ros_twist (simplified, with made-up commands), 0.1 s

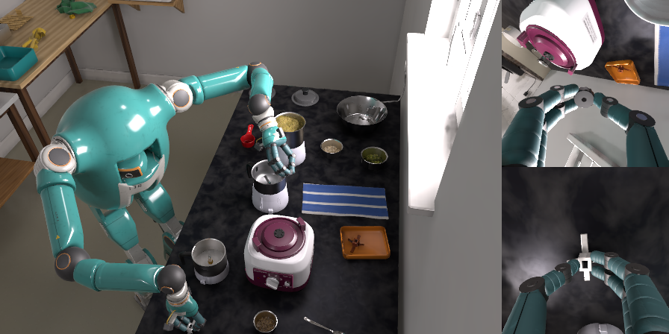R 623 -223 24, 5 2 -100, -91 -41 -5, 14, tips 0 -16 145, 12 15 147, -12 15 147. L 565 278 243, 76 -28 -58, 2 91 -41, 18, tips 0 18 144, 12 -17 146, -12 -17 146. Base. Camera 1244 -508 1244, -53 49 -69, 72 69 -6

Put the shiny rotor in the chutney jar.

right_twist: {linear: {x: -0.001, y: 0.000, z: 0.091}, angular: {x: 0.00, y: 0.00, z: 0.00}}
right_gripper: {position: 0.000}
right_thumb: {thumb_x: 0.000, thumb_y: 0.000, thumb_z: 0.000}
right_index: {index_x: 0.000, index_y: 0.000, index_z: 0.000}
right_middle: {middle_x: 0.000, middle_y: 0.000, middle_z: 0.000}
left_twist: {linear: {x: 0.000, y: 0.000, z: 0.000}, angular: {x: 0.00, y: 0.00, z: 0.00}}
left_gripper: {position: 0.003}
left_thumb: {thumb_x: 0.000, thumb_y: 0.000, thumb_z: 0.000}
left_index: {index_x: 0.000, index_y: 0.000, index_z: 0.000}
left_middle: {middle_x: 0.000, middle_y: 0.000, middle_z: 0.000}
cmd_vel: {linear: {x: 0.000, y: 0.000}, angular: {z: 0.00}}
